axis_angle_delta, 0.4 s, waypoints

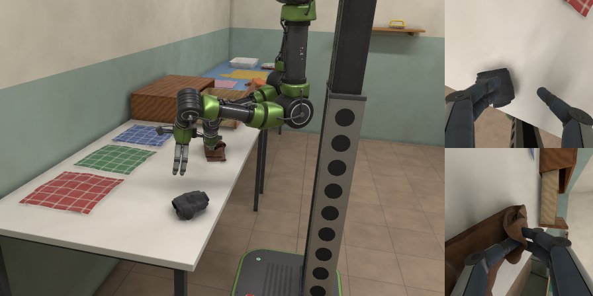R 397 -149 48, 14 -88 -46, 8 -45 89, 0, tips 0 -6 140, 12 10 144, -12 9 144. L 396 333 136, 13 5 -99, 36 -93 0, 59, tips 0 39 146, 12 -38 147, -12 -38 146. Base. Camera 30 1386 642, 19 -91 -37, -98 -22 3

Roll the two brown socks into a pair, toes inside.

right position: -0.2 0.9 -0.8; rotation: 0.99 0.15 0.00 11.3; thumb: 0.0 1.9 -1.1; index: 0.0 -1.8 -0.9; middle: 0.0 -1.7 -0.9
left position: 0.0 -0.1 0.1; gripper: 5.9; thumb: 0.0 0.0 0.0; index: 0.0 0.0 0.0; middle: 0.0 0.0 0.0
base: 0.0 0.0 0.0
